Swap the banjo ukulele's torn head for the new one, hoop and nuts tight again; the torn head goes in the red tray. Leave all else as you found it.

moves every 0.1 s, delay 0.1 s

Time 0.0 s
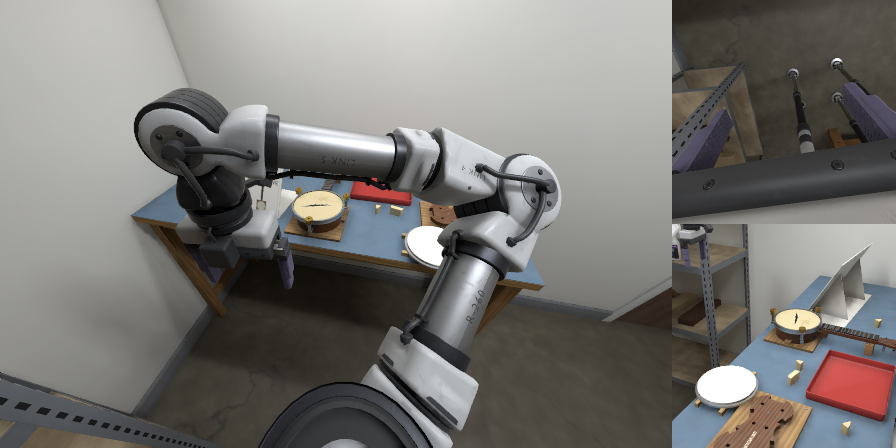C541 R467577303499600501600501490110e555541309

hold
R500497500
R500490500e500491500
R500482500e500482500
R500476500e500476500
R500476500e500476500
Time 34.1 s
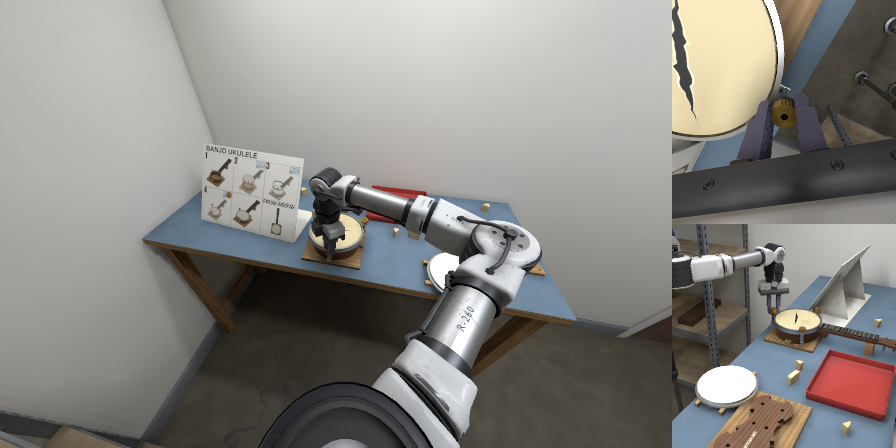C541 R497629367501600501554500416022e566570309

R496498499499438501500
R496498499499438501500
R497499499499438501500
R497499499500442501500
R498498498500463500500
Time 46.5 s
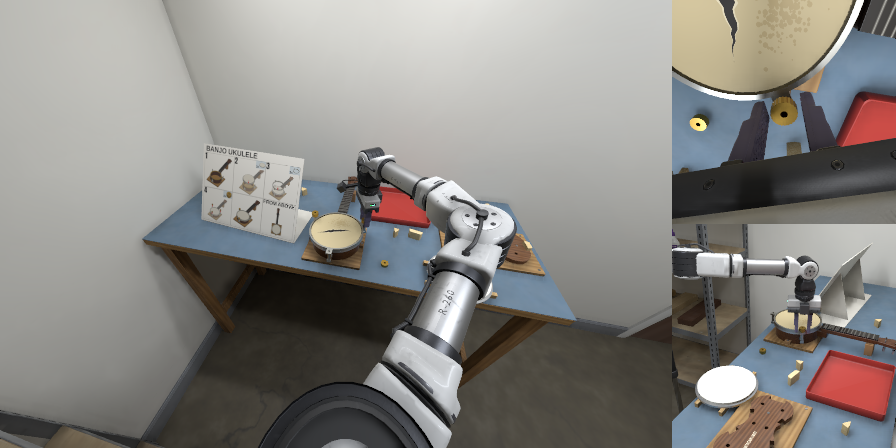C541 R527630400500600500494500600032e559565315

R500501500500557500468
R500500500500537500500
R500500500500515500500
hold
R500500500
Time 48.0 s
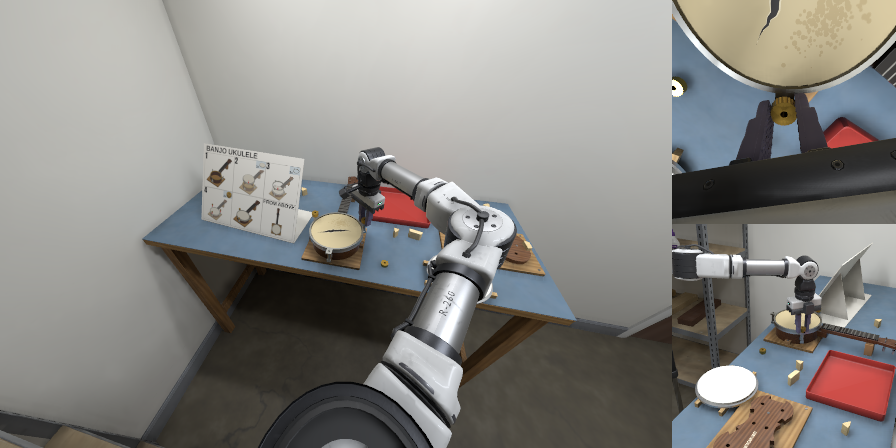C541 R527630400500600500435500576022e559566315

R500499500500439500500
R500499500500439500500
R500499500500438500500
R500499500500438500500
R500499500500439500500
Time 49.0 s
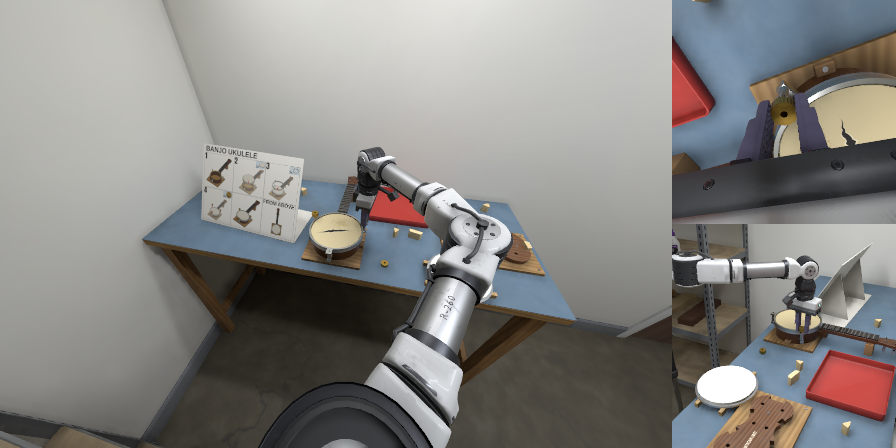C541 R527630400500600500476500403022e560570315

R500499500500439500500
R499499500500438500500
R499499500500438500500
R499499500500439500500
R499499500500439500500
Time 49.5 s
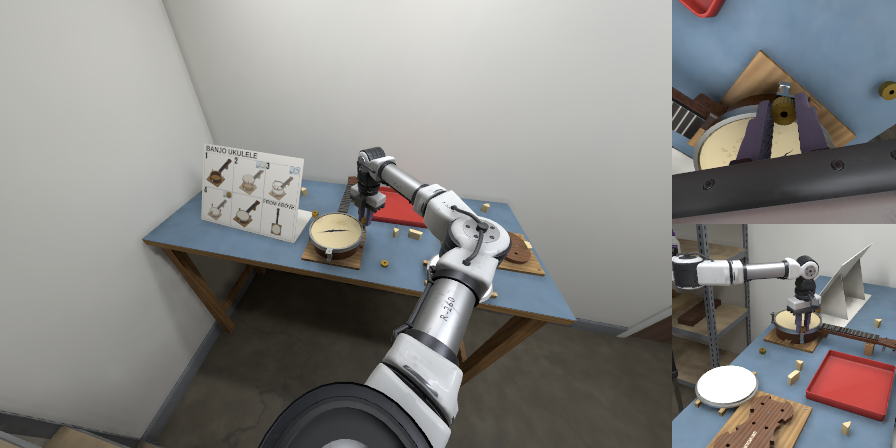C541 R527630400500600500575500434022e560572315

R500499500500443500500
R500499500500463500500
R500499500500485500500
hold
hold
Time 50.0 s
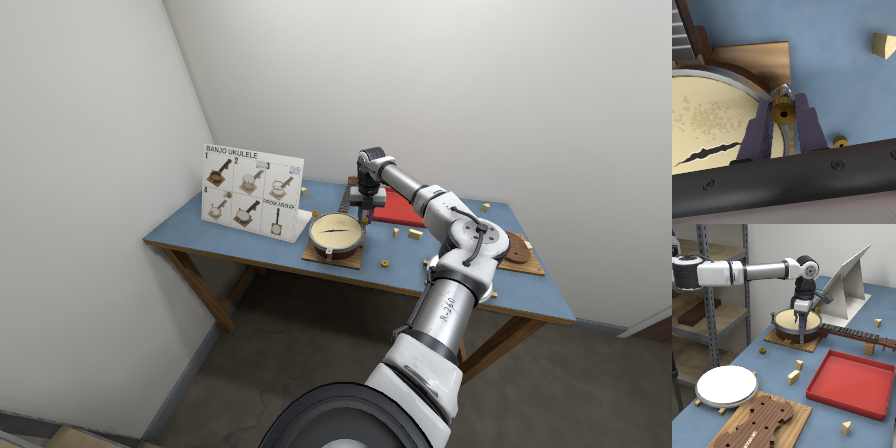C541 R527630400500600500600500493022e560573315

hold
hold
hold
R500498500
hold
hold
R500498500500500500510
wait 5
R500501500500513500500
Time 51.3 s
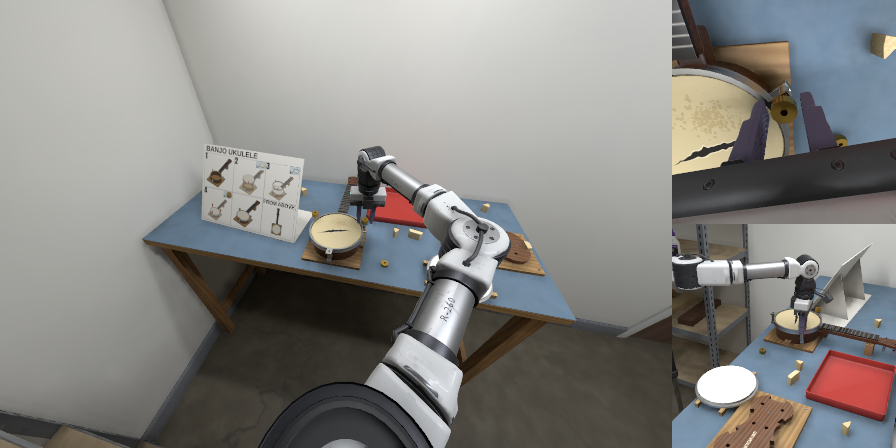C541 R527629400500600500600500493032e560572315

R500501499500536500500
R500500499500554500500
R500500500500560500500
R500500500500561500500
R500501500500561500500
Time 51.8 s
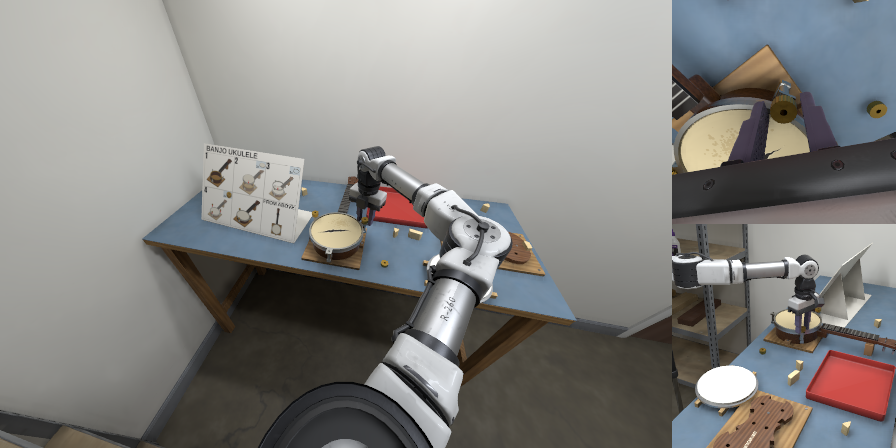C541 R527629400500600500575500434032e560571315

R500500500500562500500
R500500500500562500500
R500500500500561500500e500500500
R500500500500561500500
R500500500500561500500
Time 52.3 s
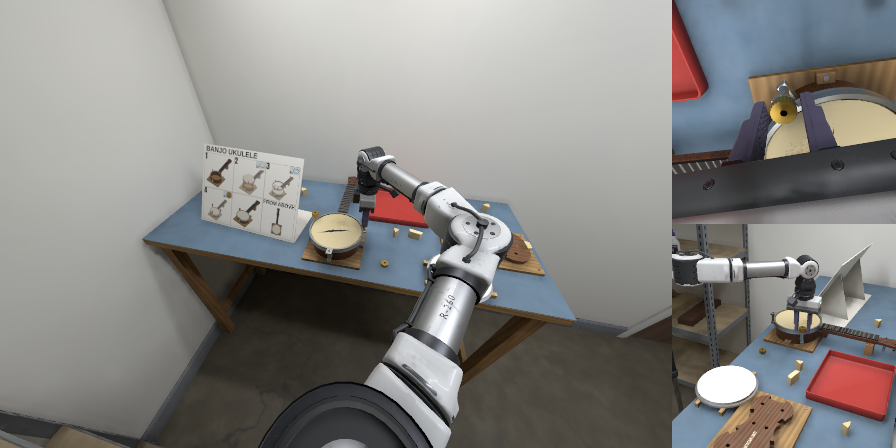C541 R527629400500600500476500403032e560570315

R500499500500561500500
R500500500500561500500
R500500500500562500500
R500500500500562500500
R500500500500561500500
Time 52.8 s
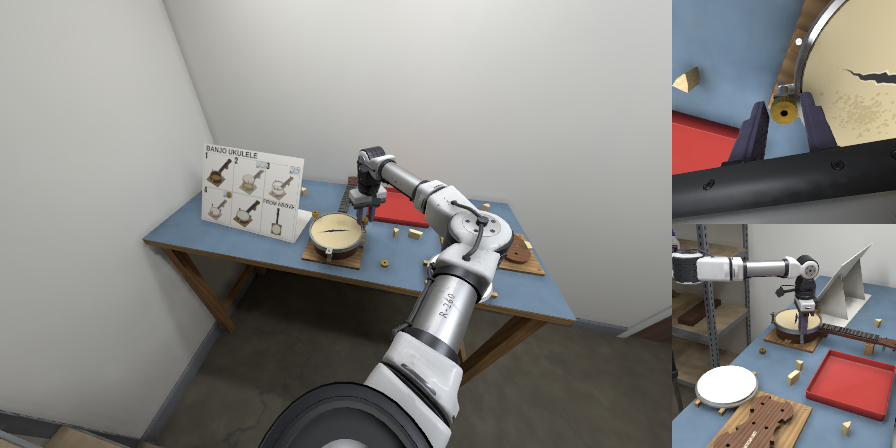C541 R527629400500600500403500476032e559568315

R500500500500561500500
R500500500500561500500
R500500500500561500500
R500500500500561500500e500498500
R500500500500562500500
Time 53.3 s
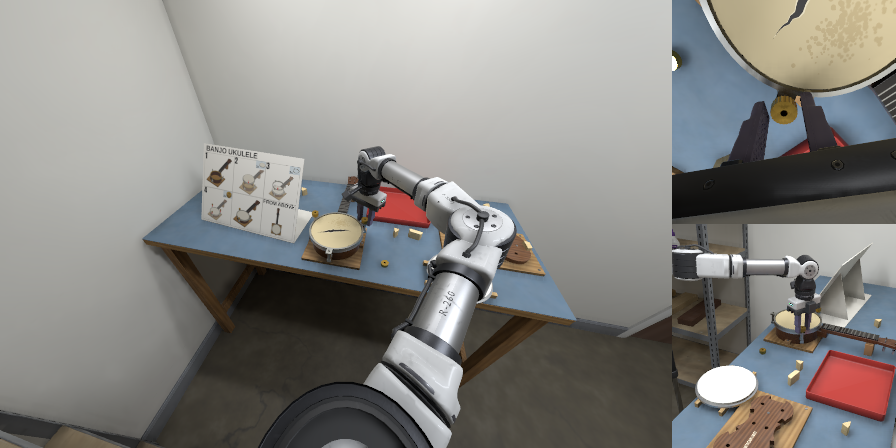C541 R527629400500600500434500575032e559566315

R500500500500562500500
R500500500499561500500
R500500500499561500500
R501501499500548500468
R500500499500525500500
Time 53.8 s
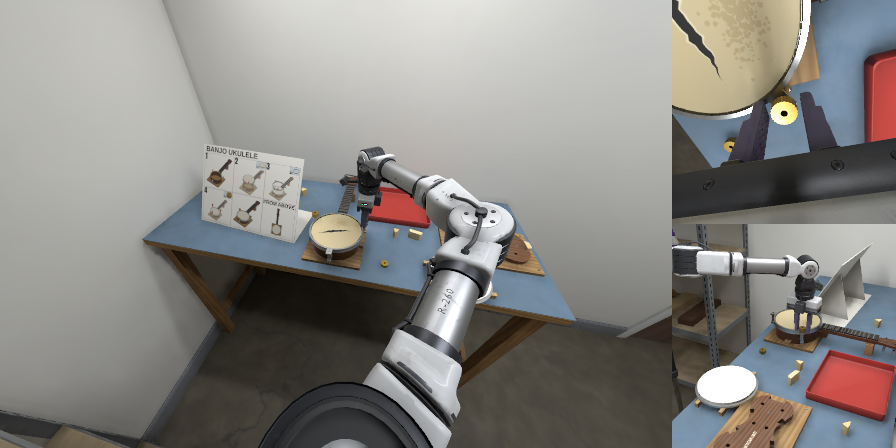C541 R527629400500600500536500593032e558564315

R500499500
R500500501500501500500
hold
hold
hold
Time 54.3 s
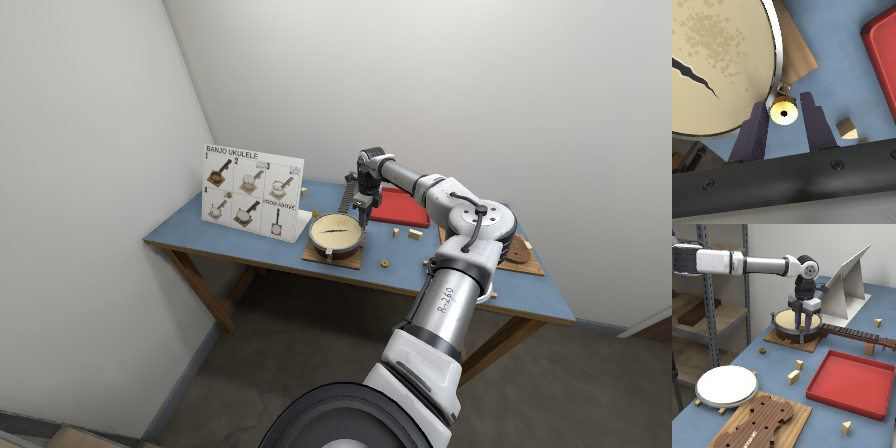C541 R527630400500600500556500583032e558563315

hold
hold
hold
R500500500500487500500
R500499500500464500500
R500499500500446500500
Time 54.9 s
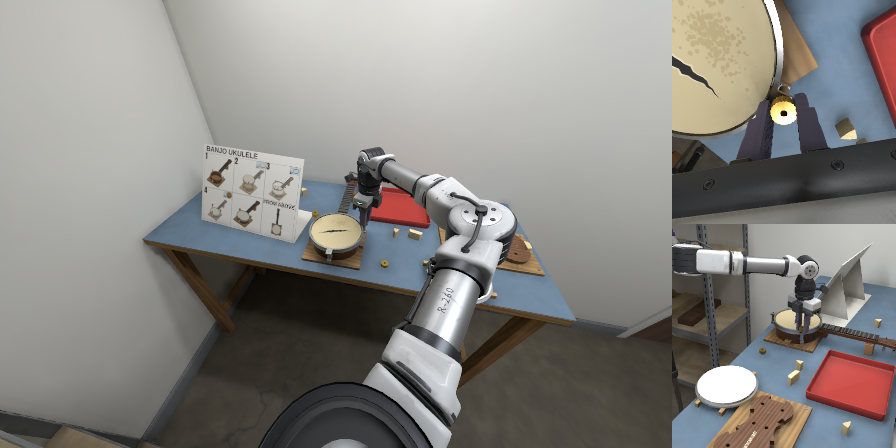C541 R527630400500600500551500586022e558563315

R500499500500439500500
R500499500500438500500
R500499500500439500500
R500499500500439500500
R500499500500439500500
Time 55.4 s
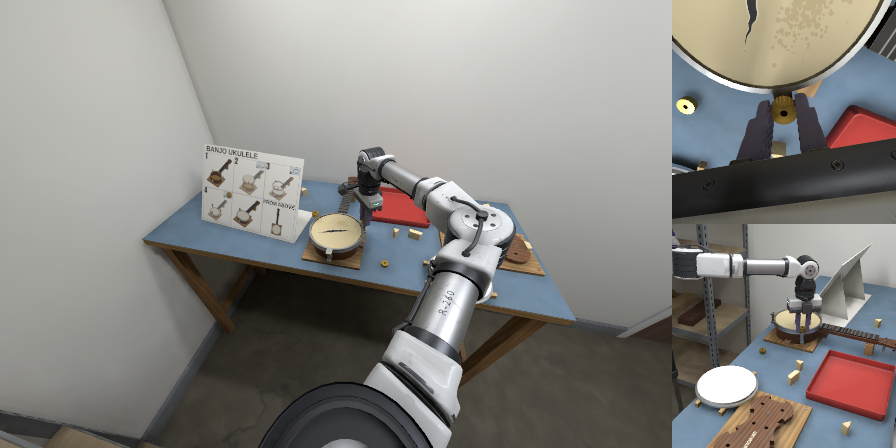C541 R527630400500600500453500588022e559566315

R500499500500439500500
R500499500500438500500
R500499500500438500500
R500499500500439500500
R500499500500439500500
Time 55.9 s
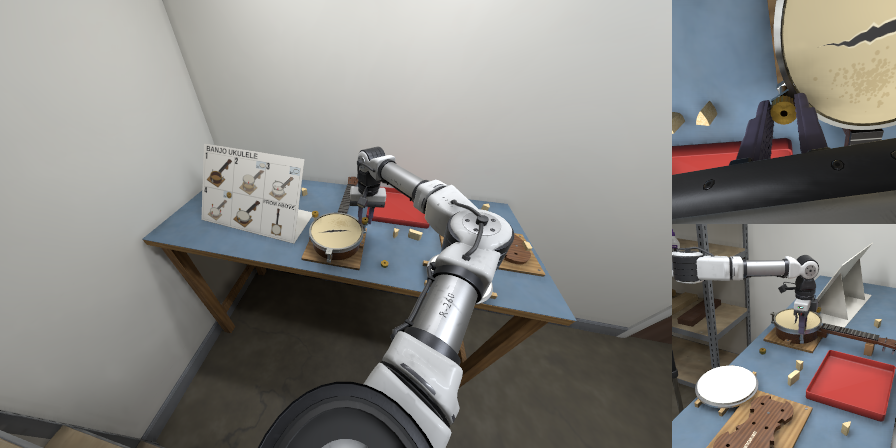C541 R527630400500600500400500498022e559568315

R500499500500438500500
R500499500500438500500
R500499500500439500500
R500499500500439500500
R500499500500439500500
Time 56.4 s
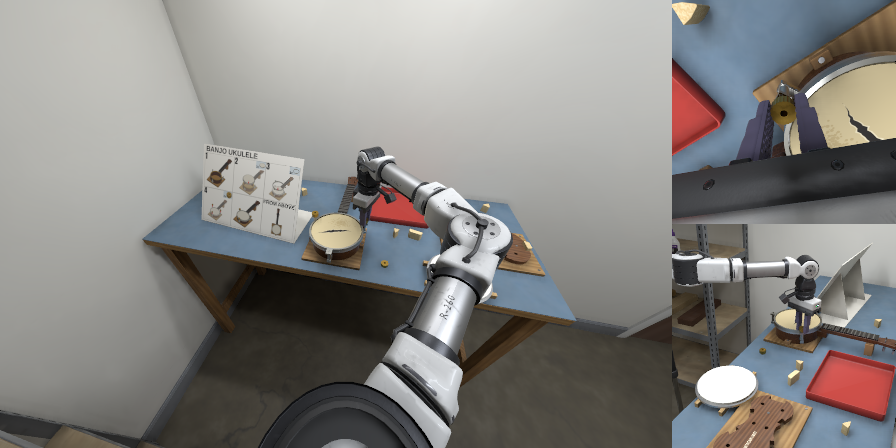C541 R527630400501600500455500411022e560570315

R500499500500439500500
R500499500500438500500
R500499500500438500500
R500499500500439500500
R500499500500439500500
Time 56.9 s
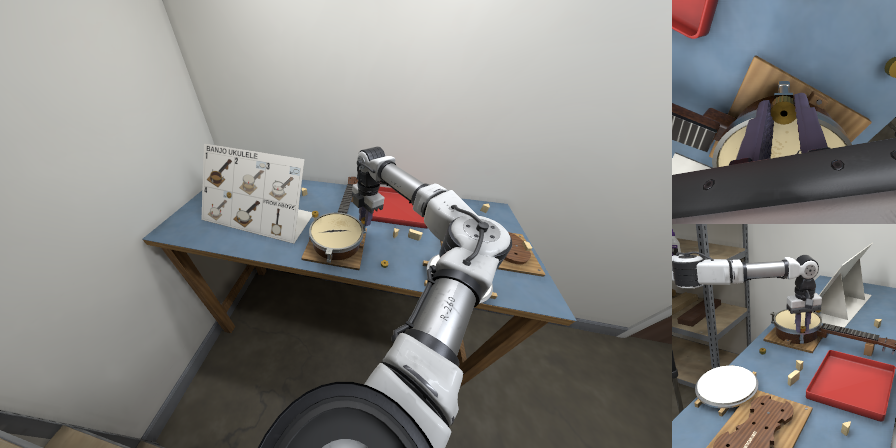C541 R527629400500600500559500419022e560572315

R500499500500439500500
R500499500500451500500
R500499500500475500500
R500499500500493500500
hold
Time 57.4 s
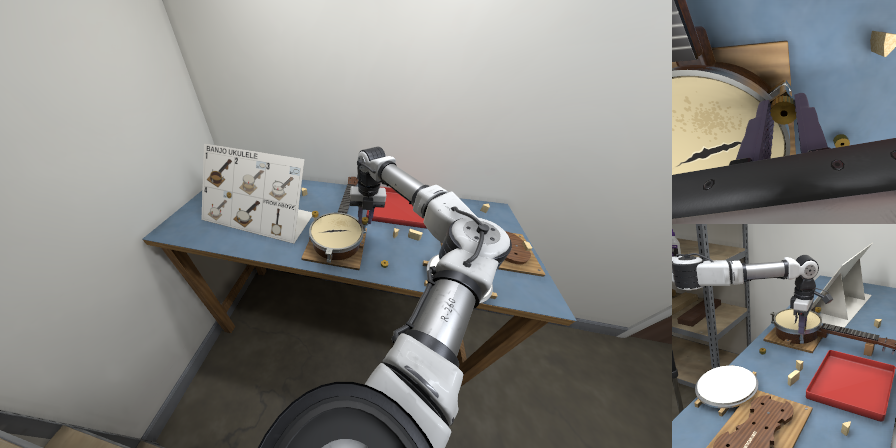C541 R527629399500600500600500492022e560573315

hold
R500499500500500500510
hold
hold
hold
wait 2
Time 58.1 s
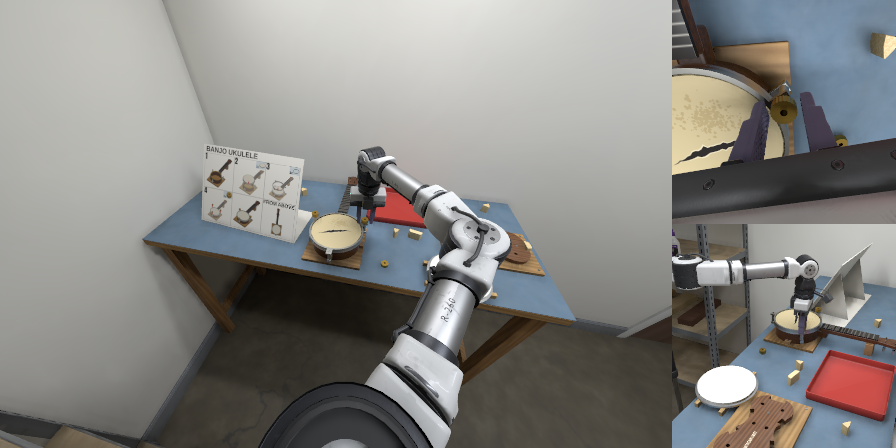C541 R527629400500600500600500493032e560572315

R500500500500513500500
R500500500500536500500
R500500500500554500500
R499500500500560500500
R499500500500561500500
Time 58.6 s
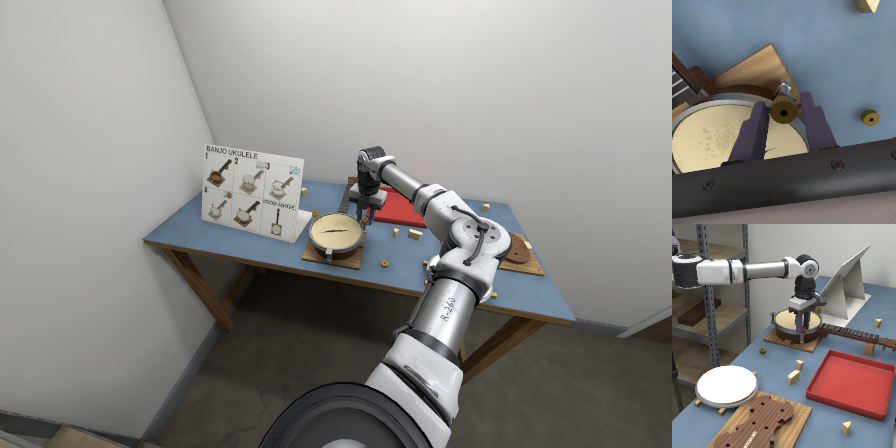C541 R527629400500600500582500443032e560572315

R500500500500561501500
R501500500500562501500
R501500500500562500500e500501500
R500500500500561500500
R499500500500561500500
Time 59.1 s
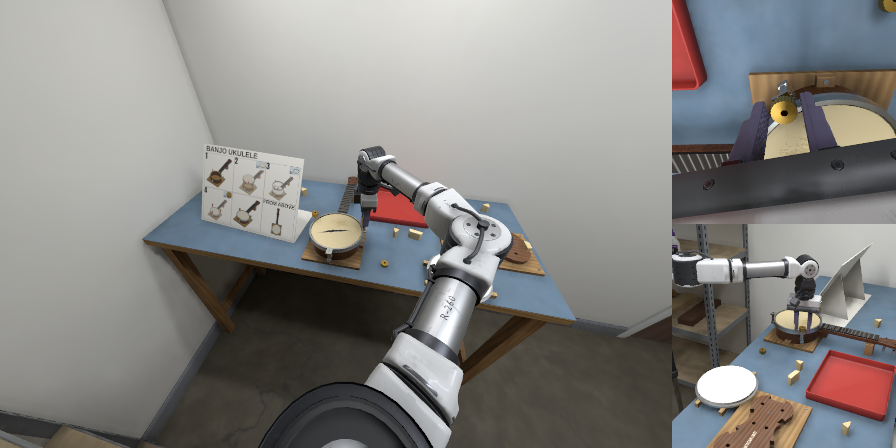C541 R527629400500600500487500401032e560570315

R500500500500561500500
R500500500500561500500
R500500500500561500500
R500500500500562500500
R500500499500562500500
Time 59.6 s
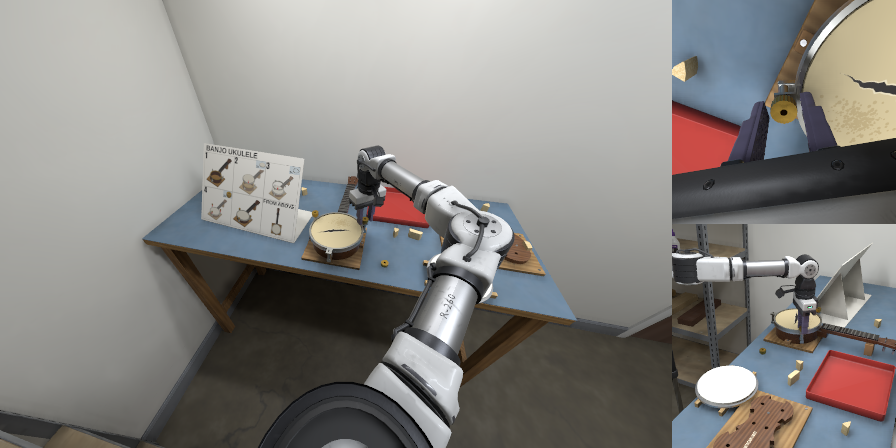C541 R527629400500600500406500466032e560569315

R500500499500561500500
R500500500500561500500
R500500500500561500500
R500500500500561500500
R500500500500561500500
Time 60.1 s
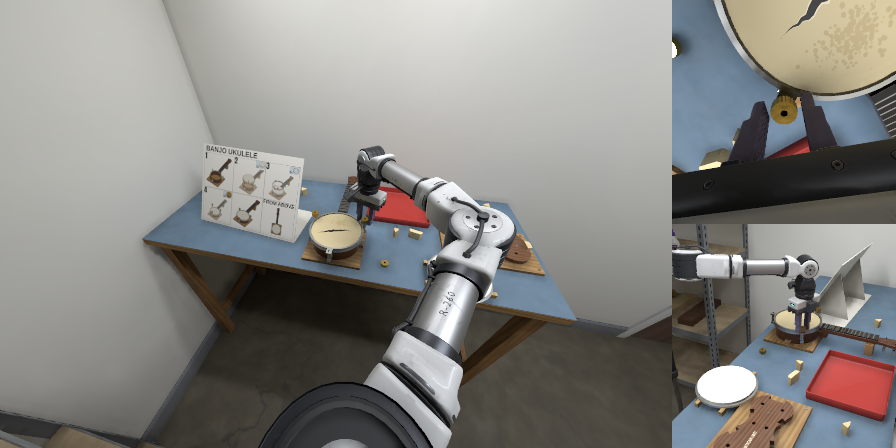C541 R527629400500600500426500567032e559566315

R500500500500562500500
R500500500500562500500e500497499
R500500500500561500500
R501500500500561500500
R500500500500548500468
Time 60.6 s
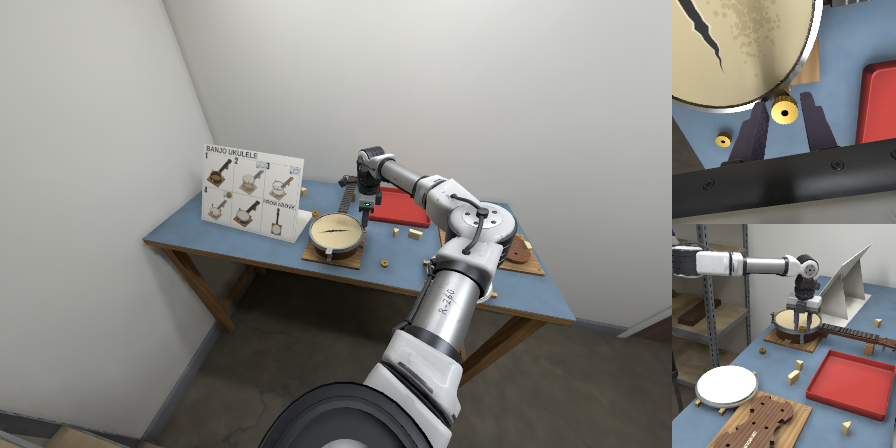C541 R527629400500600500526500597032e559564315

R500500500500525500500
hold
hold
hold
hold
R500500500500487501500
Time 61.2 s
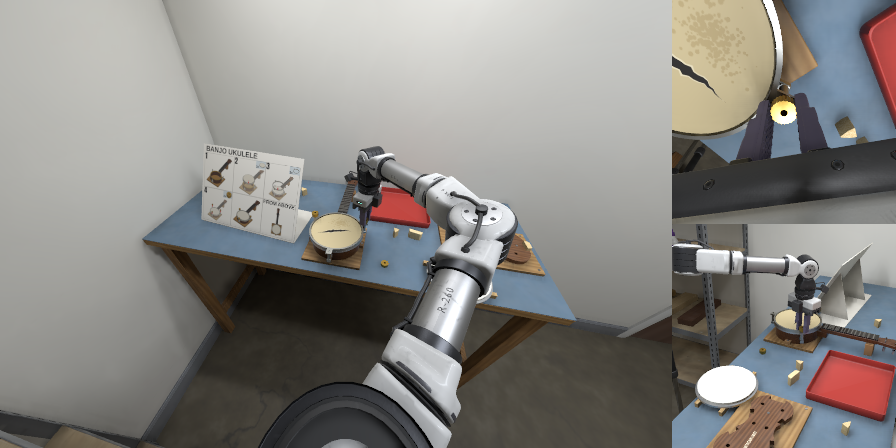C541 R527629400501600500556499583022e558563315

R500500500500464501500
R500500500500446500500
R500500500500440500500
R500500500500439500500
R500500500500439500500
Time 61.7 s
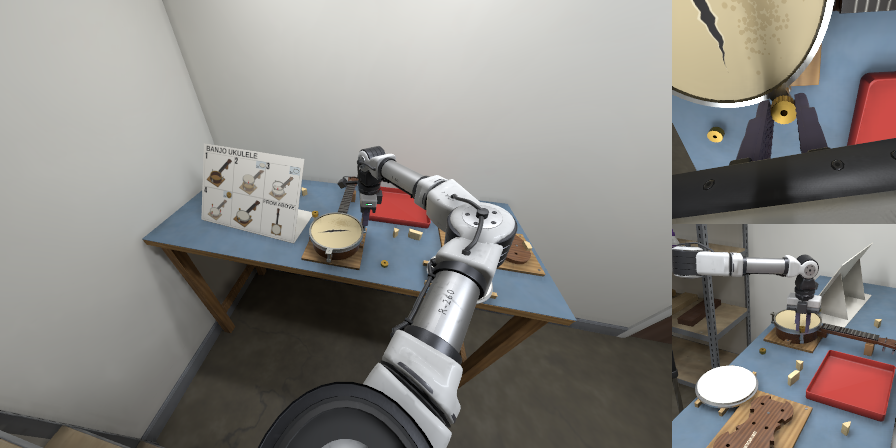C541 R527629400500600500494500600022e559565315

R500500500500438500500
R500500500500438500500
R500500500500439500500
R500500500500439500500
R500500500500439500500
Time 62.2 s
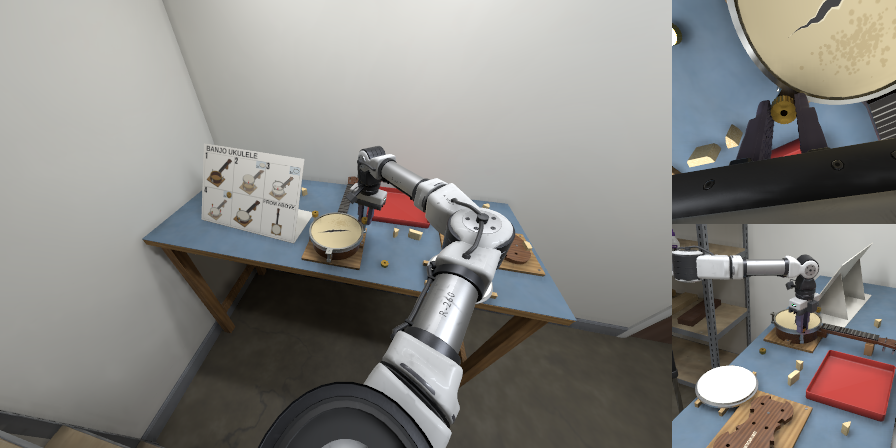C541 R527629400500600500409500541022e559567315

R500500500501439500500
R500499500501438500500
R500499500500438500500
R500499500500439500500
R500499500500439500500
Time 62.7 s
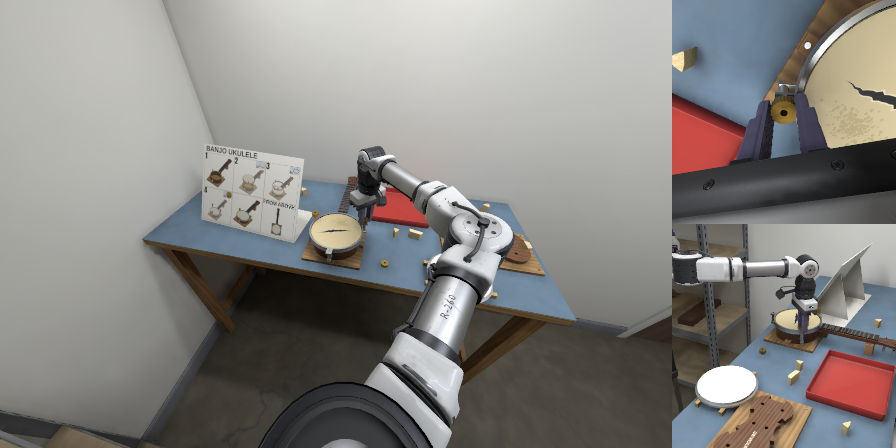C541 R527629400500600500422500438022e560569315

R500499500500438500500
R500499500500438500500
R500499500500439500500
R500499500500439500500
R500499500500439500500
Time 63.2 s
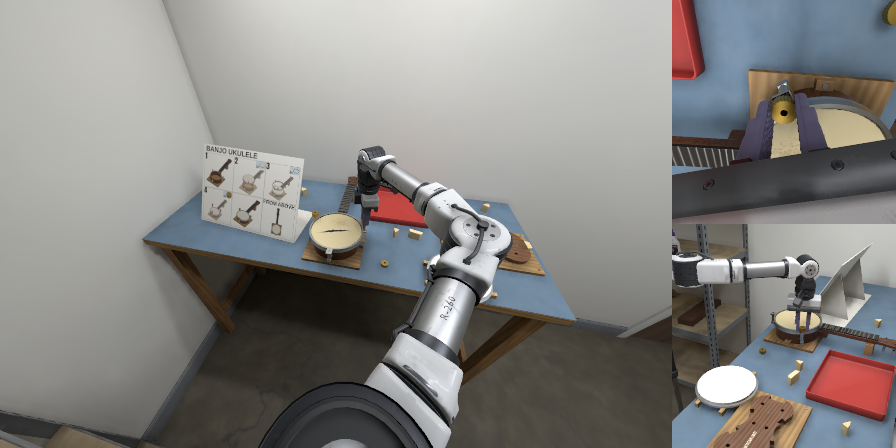C541 R527629400500600500519500402022e560571315

R500499500500439500500
R500499500500438500500
R500499500500438500500
R500499500500452500500
R500499500500475500500
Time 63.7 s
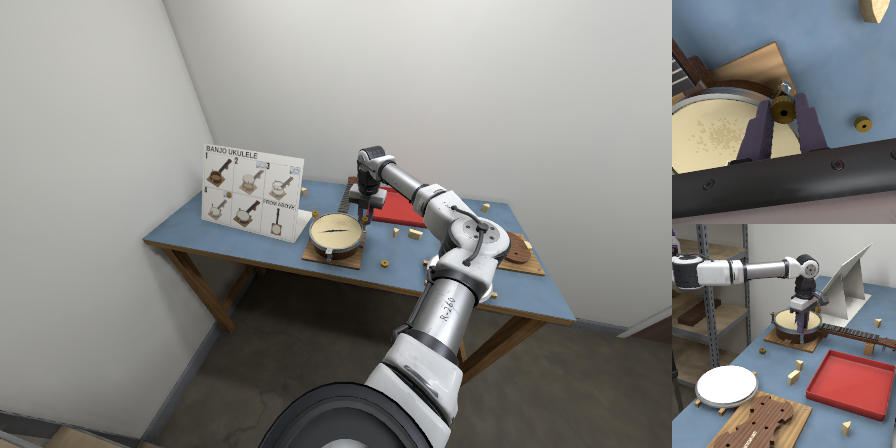C541 R527629400500600500596500471022e560572315

hold
hold
hold
R500499500500500500510
hold
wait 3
